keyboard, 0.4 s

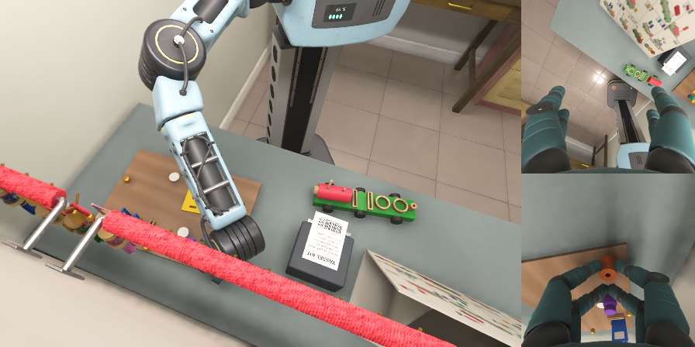R -77 647 160, -24 96 13, -47 0 -88, 15, tips 19 -16 130, 19 15 131, -19 6 127, -19 -6 127. L 522 202 285, 0 100 0, -97 0 -24, 112, tips 19 66 131, 19 -66 131, -19 -66 131, -19 66 131. Base. Camera 1463, 2 86 51, 100 -3 0

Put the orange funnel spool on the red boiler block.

R> d5 r3 s1 x14
